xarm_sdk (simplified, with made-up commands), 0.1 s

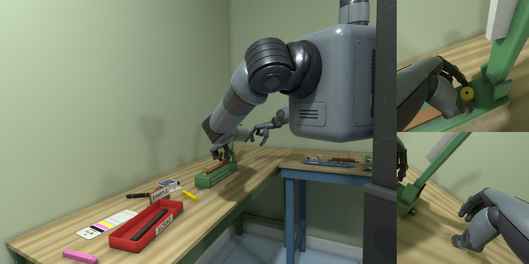R 784 -201 143, 29 19 -94, 80 48 35, 38, tips 17 20 123, 26 74 124, 6 74 124, -13 40 67. L 752 24 78, 15 -33 -93, -80 -60 9, 18, tips 17 -22 124, 26 -70 125, 6 -44 74, -13 -40 67. Camera -396 584 392, 93 -35 -13, -36 -93 -5
right.set_servo_cartesian([783.9, -200.6, 143.3, 159.4, -0.8, 121.3])
right.set_gripper_position(336)
right.move_thumb(16.6, 19.6, 123.5)
right.move_index(26.0, 74.1, 124.3)
right.move_middle(5.6, 74.0, 124.5)
right.move_ring(-13.1, 40.5, 66.7)
left.set_servo_cartesian([751.9, 24.2, 77.6, 174.7, -20.9, -51.3])
left.set_gripper_position(162)
left.move_thumb(16.7, -22.3, 123.8)
left.move_index(25.6, -70.5, 125.1)
left.move_middle(5.6, -43.7, 74.4)
left.move_ring(-13.1, -40.0, 66.7)

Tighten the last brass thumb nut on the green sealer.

right.set_servo_cartesian([783.8, -199.9, 143.8, 159.4, -0.8, 121.3])
right.set_gripper_position(338)
right.move_thumb(16.4, 19.5, 123.9)
right.move_index(25.7, 74.2, 124.3)
right.move_middle(5.6, 74.4, 124.5)
right.move_ring(-13.2, 40.6, 67.2)
left.set_servo_cartesian([751.8, 24.9, 77.7, 174.7, -20.8, -51.3])
left.set_gripper_position(99)
left.move_thumb(16.8, -27.8, 123.8)
left.move_index(24.7, -65.5, 125.1)
left.move_middle(5.6, -43.4, 74.3)
left.move_ring(-13.2, -40.0, 66.8)
